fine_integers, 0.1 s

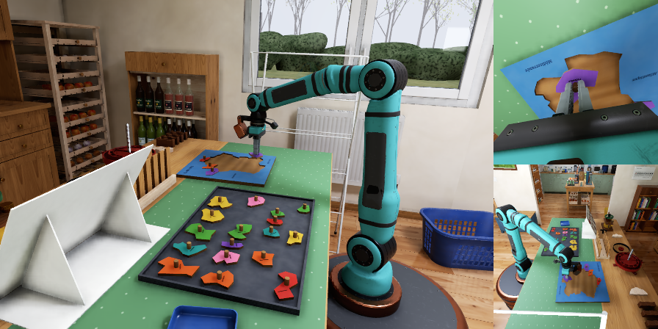R 548 -337 83, 0 1 -100, 15 99 1, 10. Camera 349 1089 527, 16 -93 -33, -98 -18 4
54804,-33661,8280,-2416,-31299,-124,1029

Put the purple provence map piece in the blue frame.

55456,-39311,7919,-1322,-31343,-5,29
